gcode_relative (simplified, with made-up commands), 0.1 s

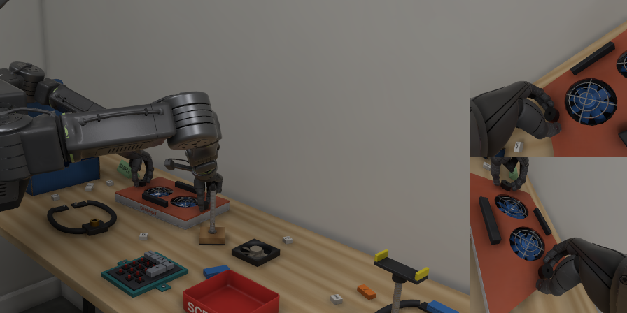R 592 -24 41, -1 -2 -100, 73 68 -2, 31, tips 12 17 104, 20 61 105, 5 61 105, -8 34 52, -18 33 49. L 539 205 43, 0 -1 -100, -92 -40 1, 30, tips 12 -18 105, 20 -60 106, 6 -61 105, -9 -34 48, -18 -34 43. Base. Camera -202 -1167 629, 59 75 -31, 79 -61 3

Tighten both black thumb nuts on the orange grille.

T1 G91 G1 X0.2 Y-0.2 Z-0.3 A-0.2 B-0.2 C9.7 S31.1
T2 G91 G1 X0.9 Y-2.9 Z0.1 A-0.5 B-0.3 C1.0 S30.0
T2 M100 (little) 0.4 0.1 1.2
